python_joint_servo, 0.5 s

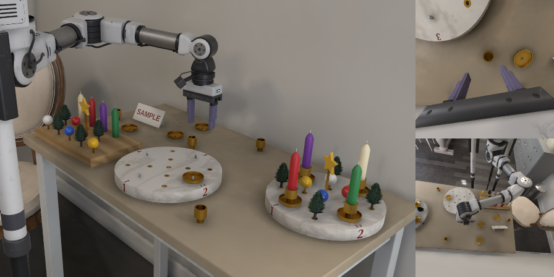R joints -24 96 93 99 85 85 105, 709 -228 84, 0 -1 -100, 1 100 -1, 67. Torso joints 615. Base. Camera -397 -1040 575, 76 54 -37, 59 -80 5
arm.servo_j([-0.415, 1.671, 1.627, 1.730, 1.476, 1.490, 1.838])
arm.gripper.move(0.067)
torso.move(0.615)
base.move(0.000, 0.000, 0.000)

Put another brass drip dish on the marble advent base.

arm.servo_j([-0.436, 1.647, 1.644, 1.408, 1.480, 1.502, 2.179])
